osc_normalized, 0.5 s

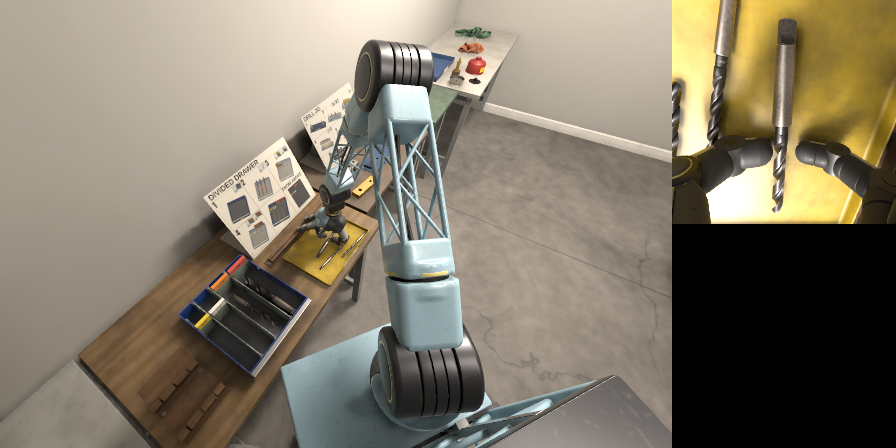R 657 -43 9, 7 7 -100, 74 66 10, 20, tips 0 -22 157, 30 124 157, 0 21 160, -30 125 157. Camera 11 176 942, 59 -23 -78, -36 -93 0

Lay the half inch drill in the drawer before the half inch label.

[0.000, 0.000, 0.000, 0.000, 0.000, 0.000, 0.86, 0.000, 0.029, 0.001, 0.000, 0.000, 0.000, 0.000, -0.033, -0.001, 0.000, 0.000, 0.000]
